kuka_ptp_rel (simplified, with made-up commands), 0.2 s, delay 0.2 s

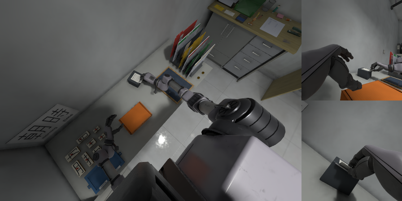R joints 8 22 61 136 -28 -119, 579 -325 88, 70 18 -69, 67 18 72, 0, tips 15 43 123, 21 54 125, 5 54 125, -11 53 122, -29 51 110. L joints -5 6 85 110 -55 -64, 432 58 153, 19 -91 -38, -76 11 -64, 77, tips 15 -1 124, 25 -93 125, 5 -93 125, -15 -93 122, -38 -92 108. Torso joints 616. Base. Camera 196 -38 901, 22 -23 -95, -73 -69 0

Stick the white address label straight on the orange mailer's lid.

R: PTP_REL {A1 -1.74, A2 0.99, A3 7.11, A4 -1.58, A5 2.91, A6 3.80}
R: SET_ring({ring_x 0.3, ring_y 1.5, ring_z 1.4})
L: PTP_REL {A1 -0.08, A2 -0.03, A3 0.04, A4 0.00, A5 0.00, A6 -0.02}
L: GRIP(77.1)
